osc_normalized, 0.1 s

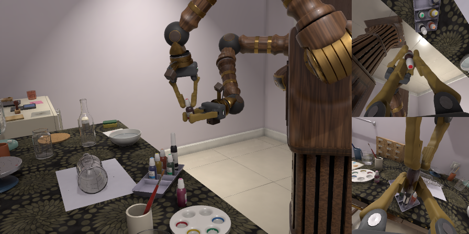R 427 139 175, 53 85 -2, 85 -53 1, 16. L 430 140 223, -6 -16 -99, 99 13 -8, 15. Camera 148 1036 418, 33 -91 -25, -94 -33 -6

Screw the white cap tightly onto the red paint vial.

[0.000, 0.000, 0.000, 0.000, 0.000, 0.000, 0.86, -0.002, -0.002, -0.001, -0.005, -0.031, -0.258, 1.00]
